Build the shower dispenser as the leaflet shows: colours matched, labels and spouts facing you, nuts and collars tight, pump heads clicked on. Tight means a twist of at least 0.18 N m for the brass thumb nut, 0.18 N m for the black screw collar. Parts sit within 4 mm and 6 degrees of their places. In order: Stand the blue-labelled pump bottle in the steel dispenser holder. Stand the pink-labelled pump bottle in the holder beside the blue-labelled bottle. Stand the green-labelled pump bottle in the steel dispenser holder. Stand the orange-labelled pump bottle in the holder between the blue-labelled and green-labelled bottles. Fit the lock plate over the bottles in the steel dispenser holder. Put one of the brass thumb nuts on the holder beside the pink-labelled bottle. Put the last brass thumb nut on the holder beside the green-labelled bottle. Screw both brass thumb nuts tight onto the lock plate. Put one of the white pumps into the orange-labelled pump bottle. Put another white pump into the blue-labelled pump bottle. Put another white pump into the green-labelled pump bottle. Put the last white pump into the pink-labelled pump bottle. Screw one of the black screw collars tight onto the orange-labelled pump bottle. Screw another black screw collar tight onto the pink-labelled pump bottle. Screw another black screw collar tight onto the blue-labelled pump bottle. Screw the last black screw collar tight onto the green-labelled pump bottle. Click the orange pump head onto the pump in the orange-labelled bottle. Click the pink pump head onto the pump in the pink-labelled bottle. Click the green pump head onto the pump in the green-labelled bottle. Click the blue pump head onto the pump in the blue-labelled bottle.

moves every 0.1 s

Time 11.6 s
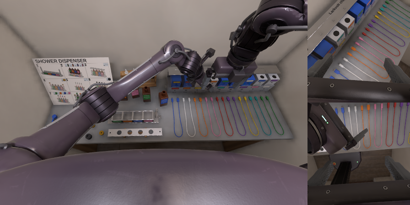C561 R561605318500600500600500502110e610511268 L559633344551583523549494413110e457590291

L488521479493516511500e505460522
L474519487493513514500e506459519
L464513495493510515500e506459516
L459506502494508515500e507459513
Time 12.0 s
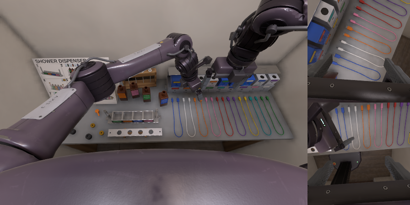C561 R561605318500600500600500502110e610511268 L548641340535594505534493406110e458573300

L457500507496506515500e508463509
L457494510498506514500e509465507
L458489512499505513500e509469505
L461486513499504512500e509471501
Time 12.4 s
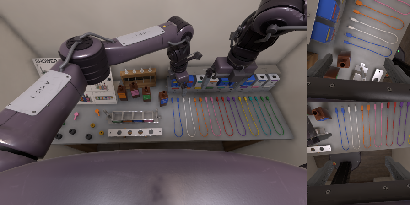C561 R561605318500600500600500502110e610511268 L529638346515599500527496404110e460558303

L466485512499503510500e511476500
L470484511500502509500e510479499
L475486508501502507500e507483500
Re499501502 L480488506500501505500e506488498
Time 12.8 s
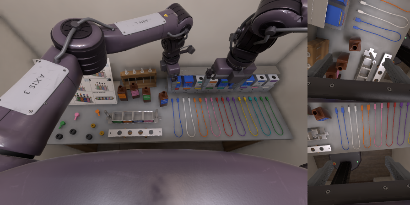C561 R561607318500600500600500502110e610512268 L517633351503600500524499403110e461549303

L485491504500500504500e507491499
L492494501
L497496500
L498500498
